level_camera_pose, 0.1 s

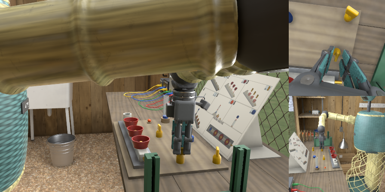R 115 311 722, -1 100 0, 2 0 -100, 27. Base. Camera 374, 0 21 98, 100 -1 0
R529578431499600500502500400027 B500500500

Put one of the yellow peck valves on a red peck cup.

R529579431499600500502500400027
